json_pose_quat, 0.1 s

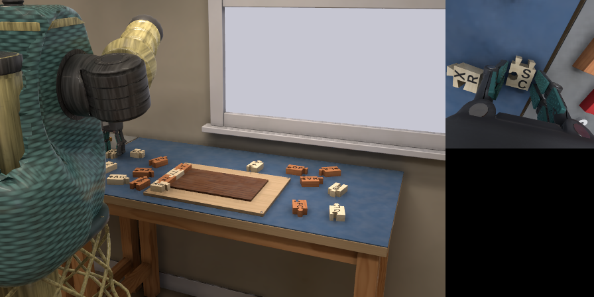R 819 255 28, 0 0 -100, 4 100 0, 55. Base. Camera -841 -752 678, 90 29 -33, 30 -95 -1
{"arm": {"position": [0.819, 0.255, 0.028], "rotation": [0.000, -0.020, -1.000, 0.001], "gripper": 0.055}, "base": [0.000, 0.000, 0.000]}

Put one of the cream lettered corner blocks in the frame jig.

{"arm": {"position": [0.819, 0.255, 0.027], "gripper": 0.015}}
